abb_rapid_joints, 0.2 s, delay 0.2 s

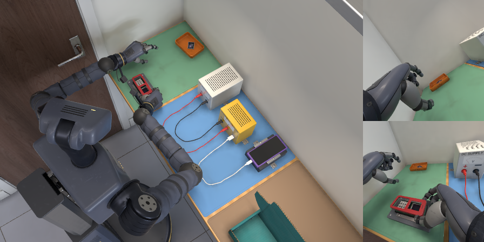R joints 48 -2 -87 90 -1 -64 126, 458 250 902, 11 71 -69, 99 -17 -2, 29, tips 16 17 125, 15 76 125, 6 45 63, -10 43 56, -22 41 51. L joints -6 46 0 106 39 -13 7, 581 366 965, 71 -12 -70, -69 12 -72, 47, tips 15 -4 123, 15 -89 124, 6 -43 74, -10 -40 66, -21 -39 59. Torso joints 743. Base. Camera 22 -471 2372, 28 32 -91, 74 -67 0
T_ROB_R: MoveAbsJ [47.8,-2.3,-87.1,89.6,-1.3,-63.8,126.2], vmax, fine, tool0;
T_ROB_R: g_MoveTo 28.7;
T_ROB_R: Set_thumb [16.4,16.7,124.6];
T_ROB_R: Set_index [15.3,75.7,125.4];
T_ROB_R: Set_middle [6.4,45.0,62.9];
T_ROB_R: Set_ring [-10.3,42.8,56.2];
T_ROB_R: Set_little [-22.0,41.5,50.6];
T_ROB_L: MoveAbsJ [-5.7,45.6,0.1,105.6,38.8,-12.6,6.8], vmax, fine, tool0;
T_ROB_L: g_MoveTo 46.9;
T_ROB_L: Set_thumb [15.2,-4.3,123.3];
T_ROB_L: Set_index [15.2,-89.0,123.8];
T_ROB_L: Set_middle [6.2,-43.4,74.4];
T_ROB_L: Set_ring [-10.0,-40.4,65.9];
T_ROB_L: Set_little [-21.0,-39.1,59.3];
Set_torso [742.9];
Set_base [0.0,0.0,0.0];

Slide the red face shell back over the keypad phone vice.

T_ROB_R: MoveAbsJ [47.7,-2.3,-88.0,88.7,-1.8,-62.9,127.3], vmax, fine, tool0;
T_ROB_R: g_MoveTo 13.6;
T_ROB_R: Set_thumb [16.4,38.7,119.6];
T_ROB_R: Set_index [17.4,53.5,120.5];
T_ROB_R: Set_middle [6.4,44.5,63.2];
T_ROB_R: Set_ring [-10.7,42.2,56.0];
T_ROB_R: Set_little [-21.4,41.0,50.9];
T_ROB_L: MoveAbsJ [-5.4,45.9,-0.5,104.4,39.2,-10.2,6.5], vmax, fine, tool0;
T_ROB_L: g_MoveTo 47.0;
T_ROB_L: Set_thumb [15.3,-4.2,123.3];
T_ROB_L: Set_index [15.2,-89.1,123.8];
T_ROB_L: Set_middle [6.2,-43.4,74.2];
T_ROB_L: Set_little [-20.7,-39.1,59.4];
